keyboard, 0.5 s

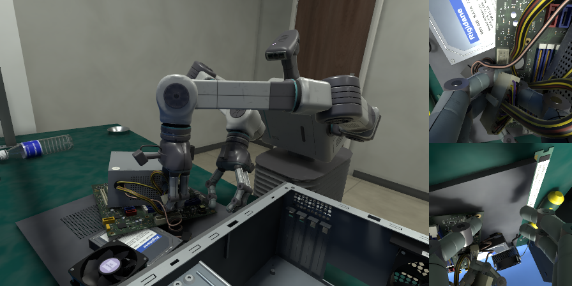R 35 313 498, -20 78 -59, 73 -28 -62, 44, tips 0 -31 146, 12 30 147, -12 30 146. L -77 295 452, -4 100 -9, -53 5 85, 0, tips 0 4 140, 12 4 142, -12 5 142. Camera 355, 2 31 95, 100 -5 0

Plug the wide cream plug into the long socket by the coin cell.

R> z3 L> d15 r2 w4 e14 l3 z39 thumb 0 50 24 index 0 -53 19 middle 0 -56 18
